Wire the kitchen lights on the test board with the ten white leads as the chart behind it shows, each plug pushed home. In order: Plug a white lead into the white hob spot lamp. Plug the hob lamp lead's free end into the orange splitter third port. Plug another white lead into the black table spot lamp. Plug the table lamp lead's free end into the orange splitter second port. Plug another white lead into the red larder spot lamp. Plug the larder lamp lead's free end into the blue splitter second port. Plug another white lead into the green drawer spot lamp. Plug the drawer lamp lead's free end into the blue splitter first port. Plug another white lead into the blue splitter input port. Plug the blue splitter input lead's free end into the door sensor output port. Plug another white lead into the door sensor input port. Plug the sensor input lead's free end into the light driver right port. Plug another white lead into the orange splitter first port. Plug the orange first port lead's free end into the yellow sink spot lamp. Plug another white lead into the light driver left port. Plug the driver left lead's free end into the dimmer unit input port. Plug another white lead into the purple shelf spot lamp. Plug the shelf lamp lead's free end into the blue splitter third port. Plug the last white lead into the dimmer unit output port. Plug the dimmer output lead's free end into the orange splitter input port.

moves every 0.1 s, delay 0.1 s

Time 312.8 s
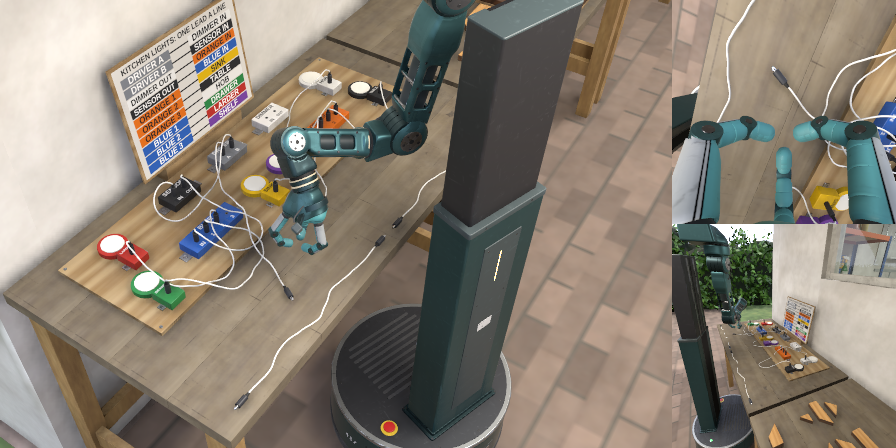C546 R476815539484598491424494565024t500480637i518510636m483510636e532767581

R487519493506491490500
R494511497504495494500
R499505499502498497500
hold
hold
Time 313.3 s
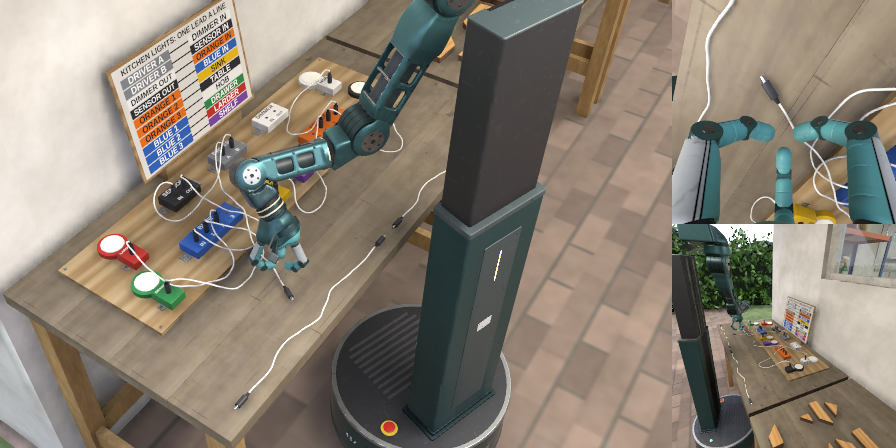C546 R469824535500600500416500554024t500480637i518510636m483510636e514759572

hold
R502510498
R503520496500501500500
R503526495500502500500
R502526495
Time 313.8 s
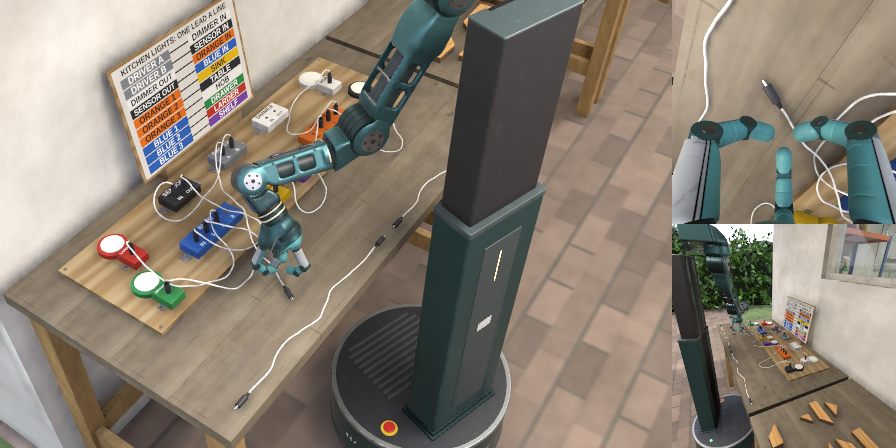C546 R470828534500600500416500555024t500480637i518510636m483510636e513758571

R501520497499501500500
R501512499
R501506501
hold
hold
